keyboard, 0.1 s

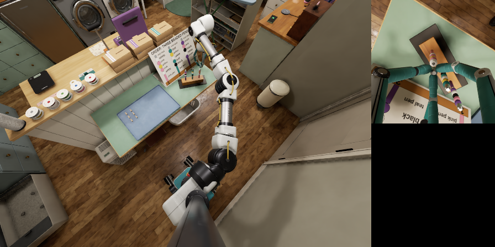R 112 764 776, 0 100 0, -74 0 -67, 8, tips 0 -10 199, 10 6 199, -9 5 199. Base. Camera 952, 0 93 36, 100 0 0

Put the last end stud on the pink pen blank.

> d1 f4 x8
